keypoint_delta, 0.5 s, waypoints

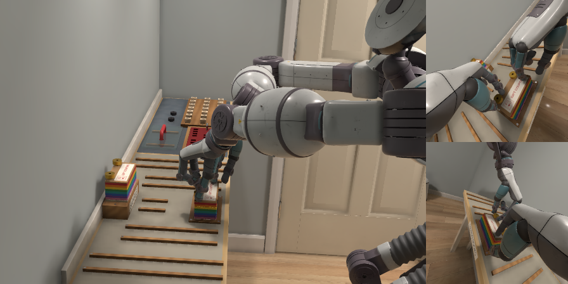R 46 612 1370, -14 96 -24, -59 -28 -75, 16, tips 22 32 153, 23 84 155, 9 54 93. L -11 602 1259, 1 100 3, 79 2 -61, 0, tips 4 -43 153, 40 -71 155, 8 -55 97. Base. Camera 681, 2 35 94, 100 -4 0

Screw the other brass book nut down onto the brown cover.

R499505499499499499504502506t500500500i500497500m500500500 L499501500512499491489499509t518509499i484491499m500500499
